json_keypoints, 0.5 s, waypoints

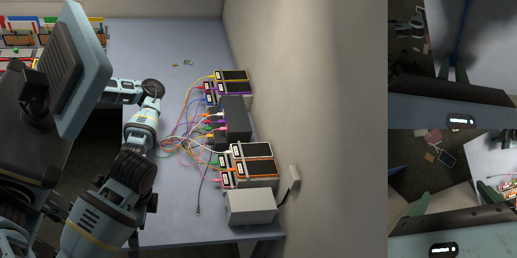R 419 -248 382, 0 0 -100, 0 100 0, 110. L 337 23 14, 1 -25 -97, 100 6 0, 15. Base. Camera 523 -656 1184, 0 67 -74, 100 7 7
{"right": {"points": [418.8, -248.7, 502.2, 419.2, -313.5, 382.1, 419.1, -183.5, 382.4]}, "left": {"points": [335.7, 53.4, 130.2, 354.9, 23.9, 14.2, 320.0, 21.9, 14.1]}, "base": [0.0, 0.0, 0.000]}

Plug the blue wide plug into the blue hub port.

{"right": {"points": [419.4, -248.8, 501.9, 419.8, -313.5, 381.8, 419.6, -183.5, 382.1]}, "left": {"points": [338.8, 61.9, 169.9, 352.9, 33.1, 53.8, 332.8, 30.4, 53.8]}, "base": [0.2, 0.0, 0.000]}
